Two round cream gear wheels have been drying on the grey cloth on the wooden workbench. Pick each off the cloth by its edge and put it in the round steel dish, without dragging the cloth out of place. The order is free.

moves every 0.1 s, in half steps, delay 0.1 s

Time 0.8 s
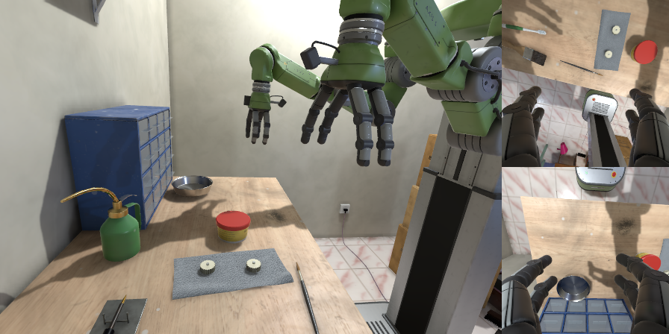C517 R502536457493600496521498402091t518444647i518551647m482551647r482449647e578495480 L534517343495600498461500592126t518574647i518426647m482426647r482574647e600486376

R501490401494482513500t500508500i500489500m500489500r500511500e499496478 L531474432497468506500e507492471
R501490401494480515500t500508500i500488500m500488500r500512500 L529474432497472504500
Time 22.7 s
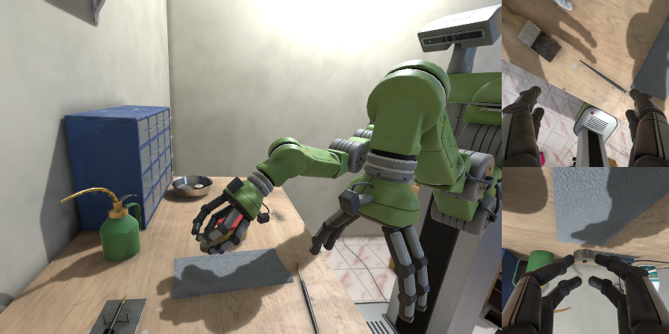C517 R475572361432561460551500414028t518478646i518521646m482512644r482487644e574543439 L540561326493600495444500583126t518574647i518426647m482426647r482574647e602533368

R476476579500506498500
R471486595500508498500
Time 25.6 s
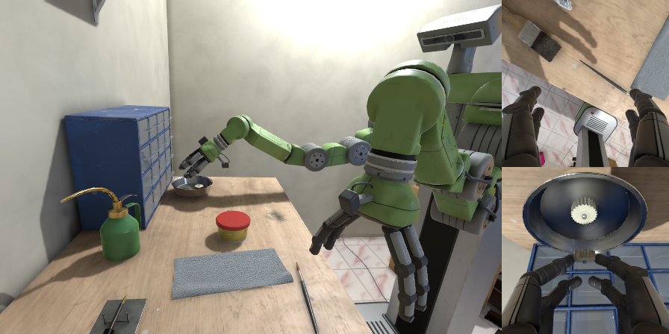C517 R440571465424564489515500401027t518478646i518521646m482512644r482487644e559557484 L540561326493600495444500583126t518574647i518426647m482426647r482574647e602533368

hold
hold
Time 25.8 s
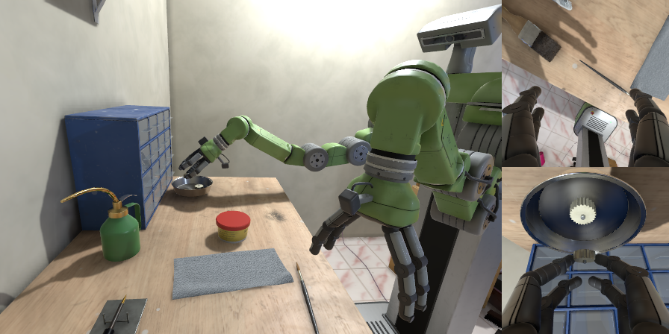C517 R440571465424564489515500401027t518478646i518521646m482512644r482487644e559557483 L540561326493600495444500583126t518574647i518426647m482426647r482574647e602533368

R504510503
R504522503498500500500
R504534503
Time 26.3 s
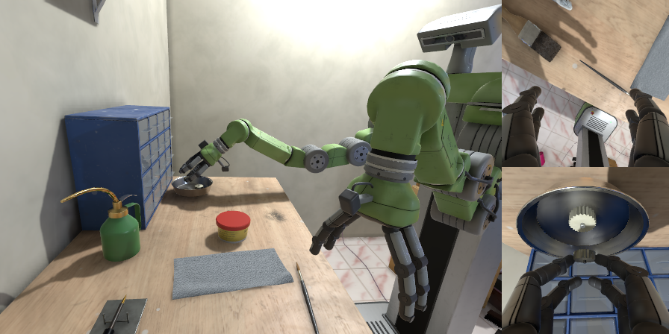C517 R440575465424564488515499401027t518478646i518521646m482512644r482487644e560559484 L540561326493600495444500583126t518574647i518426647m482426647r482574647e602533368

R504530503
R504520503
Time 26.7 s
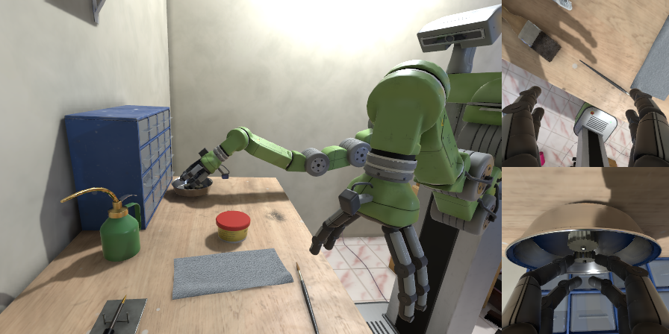C517 R440582465424564488515499401027t518478646i518521646m482512644r482487644e561562484 L540561326493600495444500583126t518574647i518426647m482426647r482574647e602533368

hold
hold
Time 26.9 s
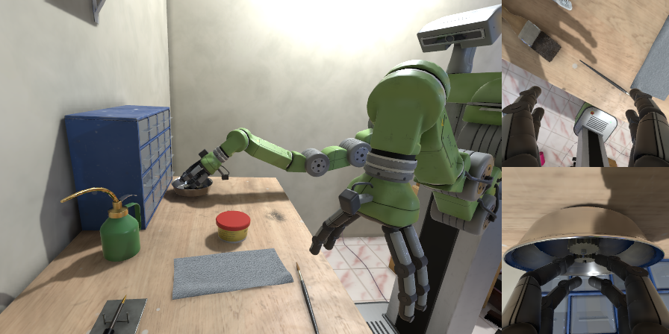C517 R440582465424564488515499401027t518478646i518521646m482512644r482487644e561562484 L540561326493600495444500583126t518574647i518426647m482426647r482574647e602533368

Rt500503499i500496499
Rt500501500i500499500
Rt500499500i500501500m500501500r500499500
Rt500498500i500502500m500502500r500498500
Rt500498500i500502500m500503500r500497500
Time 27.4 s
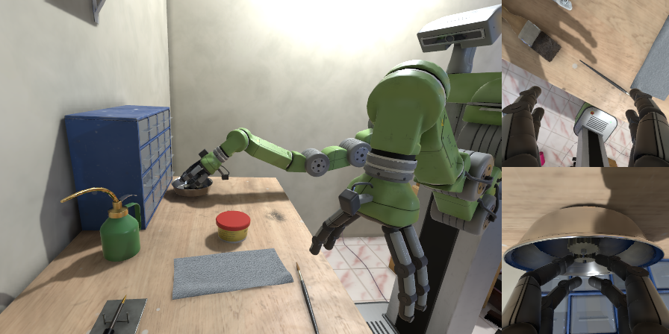C517 R440582465424564488515499401030t518477647i518522647m482512644r482487644e561562484 L540561326493600495444500583126t518574647i518426647m482426647r482574647e602533368

Rt500497500i500503500m500504500r500496500
Rt500494500i500506500m500513502r500489502
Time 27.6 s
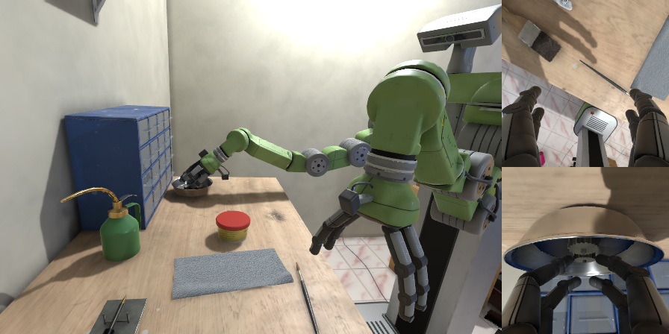C517 R440582465424564488515499401032t518475647i518523647m482513644r482485644e561562484 L540561326493600495444500583126t518574647i518426647m482426647r482574647e602533368

Rt500496500m500513502r500488502
Ri500504500m500512502r500490502
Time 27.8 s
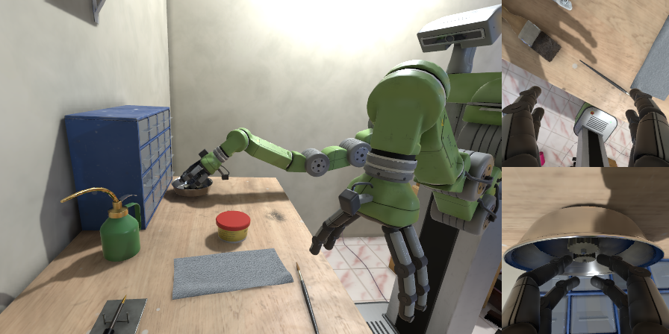C517 R440582465424564488515499401039t518472647i518527647m482520645r482479645e561562484 L540561326493600495444500583126t518574647i518426647m482426647r482574647e602533368

Ri500502500r500494501
R502492502m500504501
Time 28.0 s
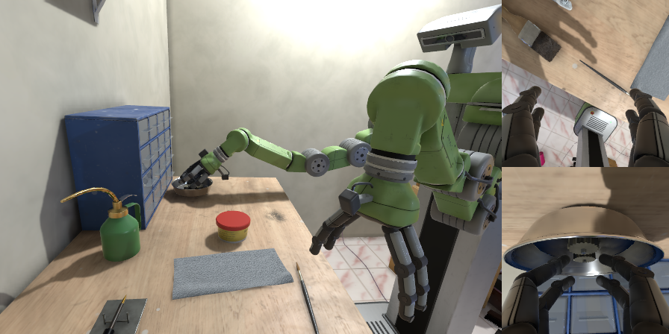C517 R440582465424564488515499401042t518471647i518529647m482527646r482473646e561562484 L540561326493600495444500583126t518574647i518426647m482426647r482574647e602533368

R502480502r500498500
R504464503
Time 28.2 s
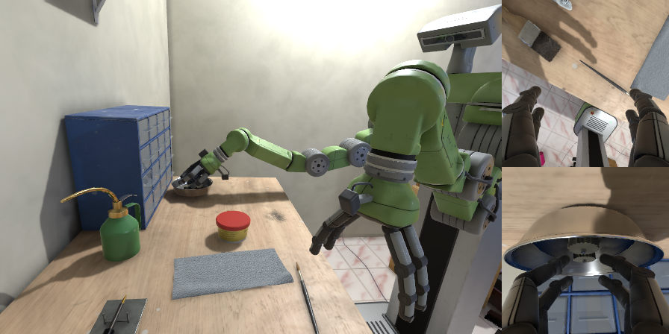C517 R440582465424564488515499401043t518471647i518529647m482528646r482472646e561562484 L540561326493600495444500583126t518574647i518426647m482426647r482574647e602533368

R504446501
R508430501
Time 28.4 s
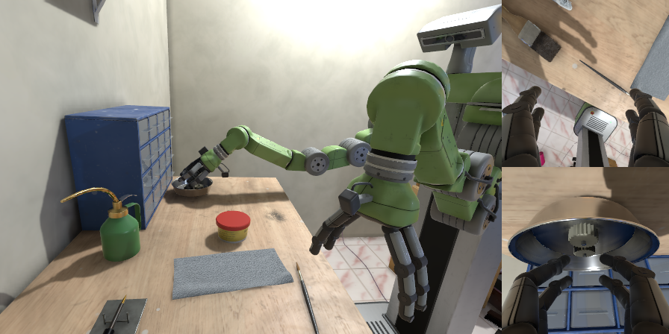C517 R440577465424564488515499401043t518471647i518529647m482529647r482471646e561559484 L540561326493600495444500583126t518574647i518426647m482426647r482574647e602533368

R514418502
R529420507
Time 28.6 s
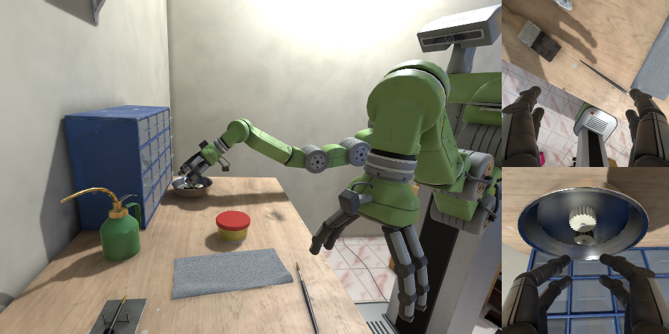C517 R440572465424564488515499401043t518471647i518529647m482529647r482471646e560558484 L540561326493600495444500583126t518574647i518426647m482426647r482574647e602533368

R547430509
R559448511
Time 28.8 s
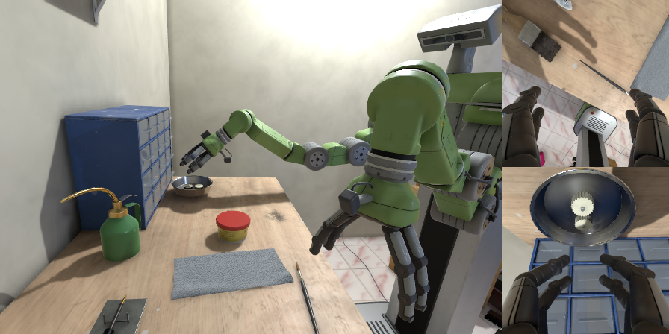C517 R443563465424564488515499401043t518471647i518529647m482529647r482471646e560556484 L540561326493600495444500583126t518574647i518426647m482426647r482574647e602533368

R561468511
R553482510
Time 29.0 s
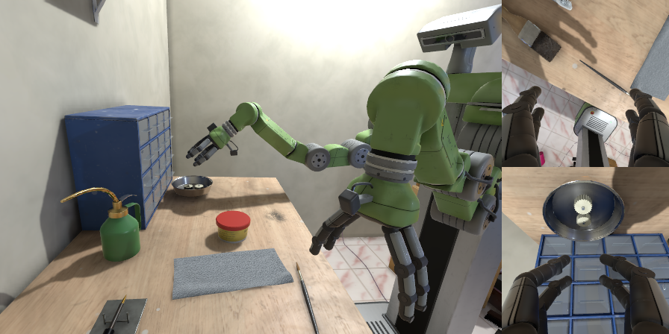C517 R449557466424564488515499401043t518471647i518529647m482529647r482471646e562557484 L540561326493600495444500583126t518574647i518426647m482426647r482574647e602533368

R539492508
R523496506
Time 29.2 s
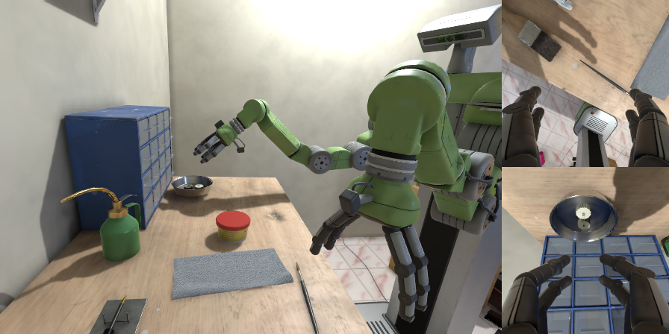C517 R456555467424564488515499401043t518471647i518529647m482529647r482471646e565561485 L540561326493600495444500583126t518574647i518426647m482426647r482574647e602533368

hold
hold
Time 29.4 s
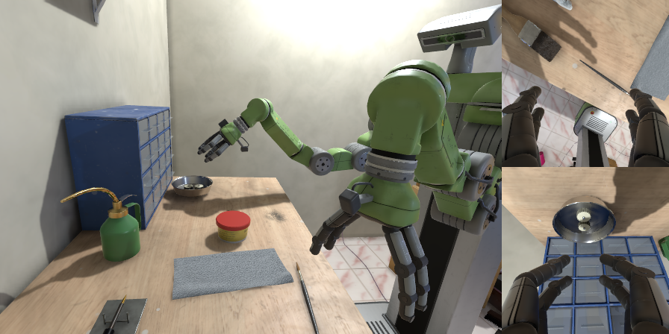C517 R457555468424564488515499401043t518471647i518529647m482529647r482471646e566561485 L540561326493600495444500583126t518574647i518426647m482426647r482574647e602533368

hold
hold
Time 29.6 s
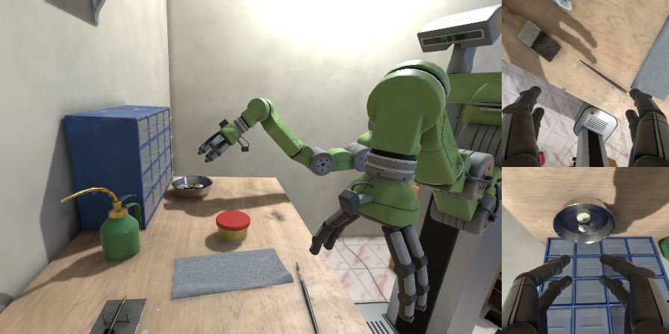C517 R457555468424564488515499401043t518471647i518529647m482529647r482471646e566561485 L540561326493600495444500583126t518574647i518426647m482426647r482574647e602533368

hold
hold
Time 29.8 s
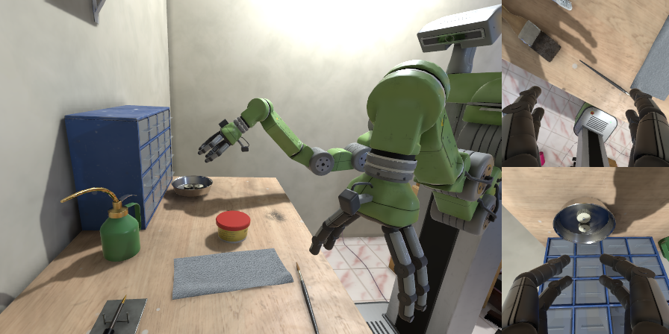C517 R457555468424564488515499401043t518471647i518529647m482529647r482471646e566561485 L540561326493600495444500583126t518574647i518426647m482426647r482574647e602533368

hold
hold
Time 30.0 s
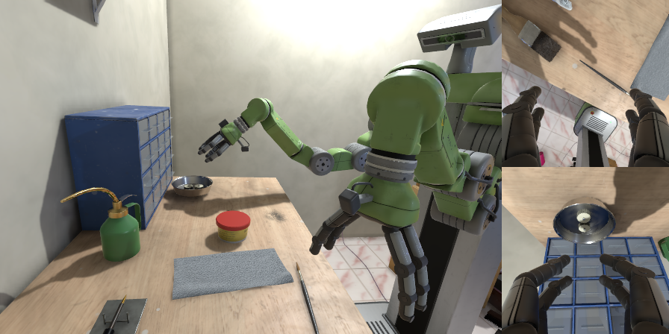C517 R457555468424564488515499401043t518471647i518529647m482529647r482471646e566561485 L540561326493600495444500583126t518574647i518426647m482426647r482574647e602533368

hold
hold
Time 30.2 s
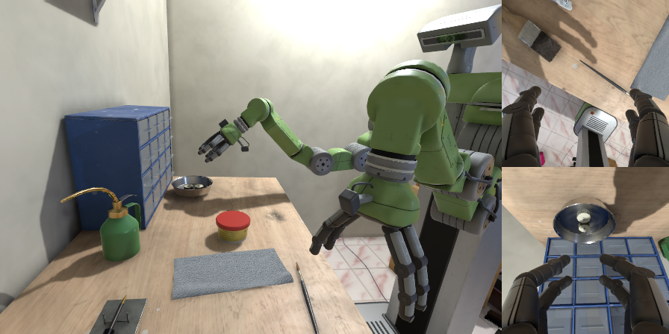C517 R457555468424564488515499401043t518471647i518529647m482529647r482471646e566561485 L540561326493600495444500583126t518574647i518426647m482426647r482574647e602533368

hold
hold
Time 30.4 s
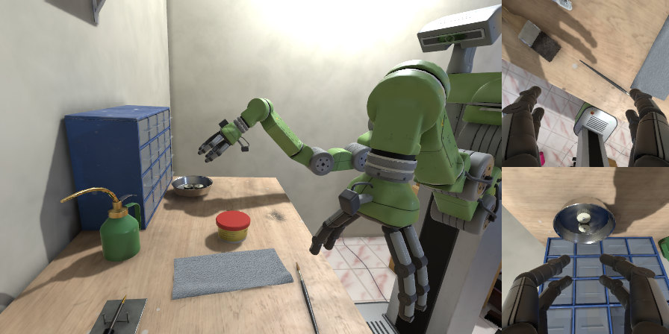C517 R457555468424564488515499401043t518471647i518529647m482529647r482471646e566561485 L540561326493600495444500583126t518574647i518426647m482426647r482574647e602533368

done
